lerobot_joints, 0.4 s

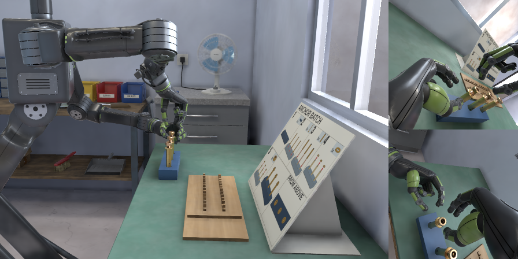R joints 96 24 -110 115 -129 58 -104, 437 9 153, -2 -1 -100, 87 50 -2, 30, tips 15 25 124, 24 69 125, 6 69 125, -10 40 66, -22 39 60. L joints 10 33 -29 91 120 -36 -6, 449 66 91, -14 -98 -15, -99 14 0, 29, tips 15 -25 124, 24 -69 125, 6 -69 125, -10 -40 66, -22 -39 60. Torso joints 439. Base. Camera 186 -1312 441, 24 94 -23, 97 -24 2
{"right_j1.pos": 96.0, "right_j2.pos": 24.4, "right_j3.pos": -109.6, "right_j4.pos": 114.9, "right_j5.pos": -128.8, "right_j6.pos": 58.4, "right_j7.pos": -103.9, "right_grip.pos": 31, "right_thumb_x.pos": 14.5, "right_thumb_y.pos": 24.6, "right_thumb_z.pos": 123.9, "right_index_x.pos": 23.7, "right_index_y.pos": 69.1, "right_index_z.pos": 125.0, "right_middle_x.pos": 6.2, "right_middle_y.pos": 69.3, "right_middle_z.pos": 124.9, "right_ring_x.pos": -9.8, "right_ring_y.pos": 40.4, "right_ring_z.pos": 66.2, "right_little_x.pos": -21.7, "right_little_y.pos": 38.7, "right_little_z.pos": 59.6, "left_j1.pos": 9.9, "left_j2.pos": 32.8, "left_j3.pos": -29.0, "left_j4.pos": 90.6, "left_j5.pos": 120.0, "left_j6.pos": -36.1, "left_j7.pos": -5.6, "left_grip.pos": 30, "left_thumb_x.pos": 15.1, "left_thumb_y.pos": -24.8, "left_thumb_z.pos": 124.0, "left_index_x.pos": 23.6, "left_index_y.pos": -69.1, "left_index_z.pos": 125.2, "left_middle_x.pos": 6.1, "left_middle_y.pos": -68.9, "left_middle_z.pos": 124.9, "left_ring_x.pos": -10.0, "left_ring_y.pos": -40.3, "left_ring_z.pos": 66.4, "left_little_x.pos": -21.7, "left_little_y.pos": -39.0, "left_little_z.pos": 60.0, "t1.pos": 438.7, "forward.pos": 0.0, "left.pos": 0.0, "turn_left.pos": 0.0}

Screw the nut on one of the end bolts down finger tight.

{"right_j1.pos": 94.4, "right_j2.pos": 22.7, "right_j3.pos": -109.7, "right_j4.pos": 114.3, "right_j5.pos": -131.3, "right_j6.pos": 60.5, "right_j7.pos": -100.4, "right_grip.pos": 31, "right_thumb_x.pos": 14.6, "right_thumb_y.pos": 24.5, "right_thumb_z.pos": 123.9, "right_index_x.pos": 23.7, "right_index_y.pos": 69.1, "right_index_z.pos": 125.0, "right_middle_x.pos": 6.2, "right_middle_y.pos": 69.3, "right_middle_z.pos": 124.9, "right_ring_x.pos": -9.8, "right_ring_y.pos": 40.5, "right_ring_z.pos": 65.4, "right_little_x.pos": -21.6, "right_little_y.pos": 38.7, "right_little_z.pos": 59.6, "left_j1.pos": 9.3, "left_j2.pos": 30.5, "left_j3.pos": -31.0, "left_j4.pos": 91.2, "left_j5.pos": 117.7, "left_j6.pos": -33.5, "left_j7.pos": -5.5, "left_grip.pos": 31, "left_thumb_x.pos": 15.3, "left_thumb_y.pos": -24.6, "left_thumb_z.pos": 124.0, "left_index_x.pos": 23.4, "left_index_y.pos": -69.3, "left_index_z.pos": 125.2, "left_middle_x.pos": 6.1, "left_middle_y.pos": -69.1, "left_middle_z.pos": 124.9, "left_ring_x.pos": -10.2, "left_ring_y.pos": -39.7, "left_ring_z.pos": 66.1, "left_little_x.pos": -21.2, "left_little_y.pos": -39.7, "left_little_z.pos": 59.5, "t1.pos": 438.7, "forward.pos": 0.1, "left.pos": 0.0, "turn_left.pos": 0.0}
